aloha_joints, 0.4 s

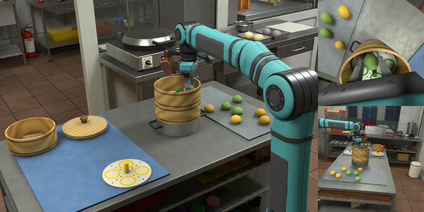R joints 12 -2 92 0 90 -48, 625 -115 172, 0 0 -100, -59 81 0, 40. Base. Camera -434 774 736, 75 -52 -42, -59 -81 -4
[0.202, -0.034, 1.609, 0.001, 1.564, -0.833, 0.36, 0.000, 0.000, 0.000]

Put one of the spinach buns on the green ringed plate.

[0.203, -0.036, 1.659, 0.001, 1.518, -0.834, 0.49, 0.000, 0.000, 0.000]
